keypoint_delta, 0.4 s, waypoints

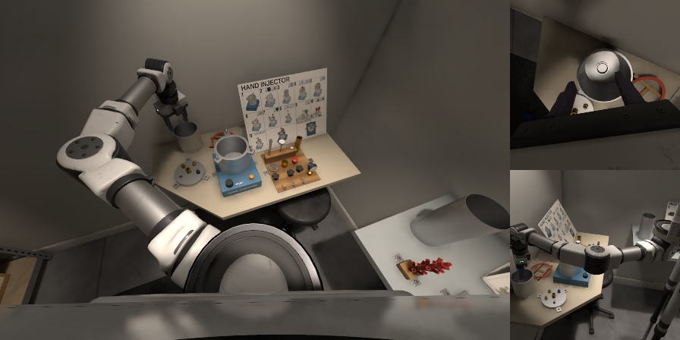R -328 482 581, -12 99 9, 60 0 80, 66. Base. Head -1 55. Camera 623, 0 82 57, 100 0 0

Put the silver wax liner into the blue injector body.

R517508505495499505495498505 B500500500 E500500
